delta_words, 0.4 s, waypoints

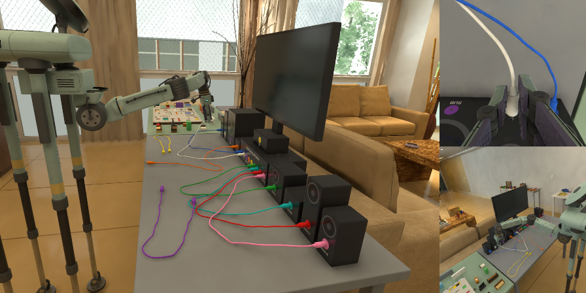R -53 352 1562, 18 98 5, -24 0 97, 12. Base. Camera 487, 1 32 95, 100 -4 0

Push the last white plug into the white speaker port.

R right 49 down 40 away 11 ccw 1 tipleft 1 close 12 B500500500
